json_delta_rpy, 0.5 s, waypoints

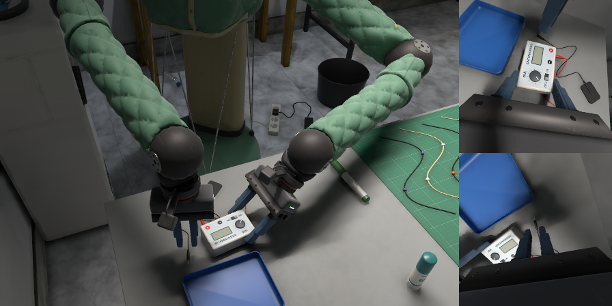R 917 365 49, 12 6 -99, 41 -91 -1, 17. L 828 451 24, 52 -49 -70, -68 -73 1, 65. Camera 1311 597 711, -68 -25 -69, -34 94 0

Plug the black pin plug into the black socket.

{"right": {"position": {"x": 3.0, "y": 0.8, "z": -37.0}, "rotation": {"roll": -1.1, "pitch": 0.7, "yaw": -0.1}}, "left": {"position": {"x": 0.1, "y": 0.6, "z": -0.3}, "rotation": {"roll": 0.0, "pitch": -0.1, "yaw": 0.0}, "grip": 0.50}}
